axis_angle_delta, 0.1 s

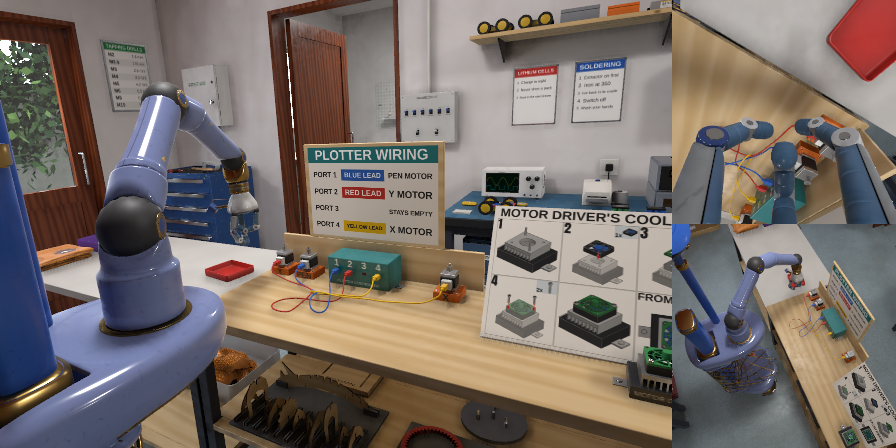R 552 194 138, -1 -11 -99, 100 0 -1, 28, tips 0 -22 140, 20 11 147, 18 -10 95. Base. Camera -378 -693 485, 83 51 -24, 51 -86 -6

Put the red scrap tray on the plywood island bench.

position: -0.2 -0.3 0.2; rotation: 0.63 -0.12 -0.77 8.1; gripper: 2.8; thumb: 0.0 0.0 0.0; index: 0.0 0.0 0.0; middle: 0.0 0.0 0.0
base: 0.0 0.0 0.0
